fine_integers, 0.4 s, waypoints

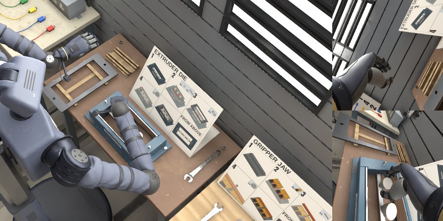R 423 38 921, 0 -2 -100, 51 86 -2, 43, tips 15 18 125, 24 76 126, 7 75 126, -10 41 59, -22 41 54. L 517 318 1053, 79 21 -57, -60 43 -67, 20, tips 15 -29 124, 21 -64 125, 4 -64 125, -12 -65 121, -28 -66 109. Base. Camera -118 -780 2677, 36 34 -87, 76 -65 6
42252,3830,92055,8366,30232,-314,4277,1538,1767,12478,2413,7555,12555,654,7533,12573,-962,4070,5949,-2184,4071,5387,51669,31751,105295,-12655,18120,-3911,2016,1499,-2909,12431,2084,-6426,12532,381,-6424,12505,-1233,-6494,12133,-2806,-6642,10937,0,0,0

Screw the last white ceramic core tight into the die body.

42350,3796,92233,-3977,31141,-104,4273,1546,1806,12482,2413,7507,12556,650,7477,12576,-959,4008,6528,-2153,4004,5792,51651,31795,105293,-12661,18122,-3909,1977,1510,-2906,12429,2083,-6430,12530,382,-6428,12502,-1235,-6454,12144,-2800,-6647,10935,-12,-2,-4
